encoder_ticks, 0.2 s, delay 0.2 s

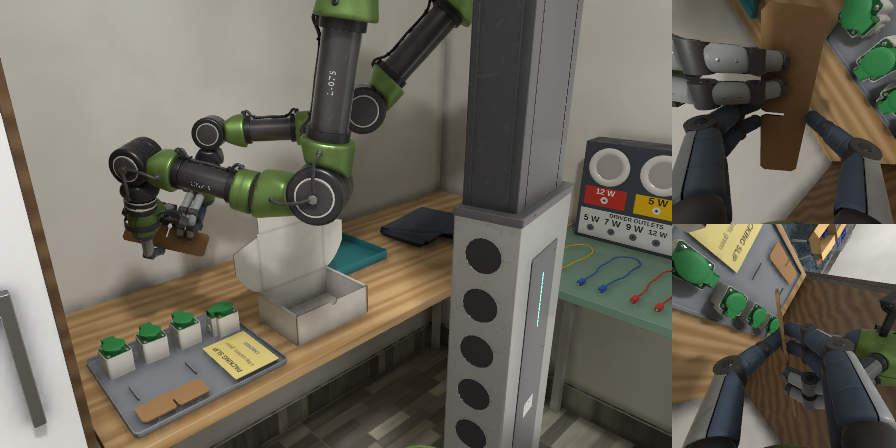R joints -42 36 54 3 -78 -82, 498 288 256, -27 66 -70, -49 53 69, 0, tips 0 -9 146, 12 8 147, -12 8 147. L joints 29 2 102 8 -92 -86, 525 327 258, 51 -57 -64, -23 63 -74, 47, tips 0 33 145, 12 -32 147, -12 -32 147. Torso joints 821. Base. Camera -439 856 653, 62 -70 -35, -76 -65 -3
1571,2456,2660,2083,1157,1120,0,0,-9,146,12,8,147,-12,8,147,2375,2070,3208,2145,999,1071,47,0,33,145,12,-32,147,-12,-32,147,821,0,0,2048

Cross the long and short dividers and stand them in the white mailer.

1571,2456,2660,2083,1157,1120,0,0,6,138,12,-4,141,-12,-4,141,2375,2071,3208,2145,998,1071,49,0,34,145,12,-34,147,-12,-34,147,821,0,0,2048
